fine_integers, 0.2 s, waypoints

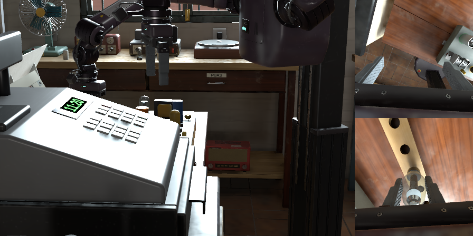R 588 -277 77, -1 0 -100, 81 -59 -1, 40. L 508 299 314, 0 0 -100, -2 -100 0, 110. Base. Camera 852 1579 561, -28 -92 -26, -96 29 0
58806,-27734,7704,-27962,-14246,77,4040,50815,29950,31384,-31395,284,17,11000,0,0,0

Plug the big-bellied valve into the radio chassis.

58573,-27479,11370,-27960,-14246,64,2908,50773,29967,31404,-31410,284,8,11000,1,-3,1
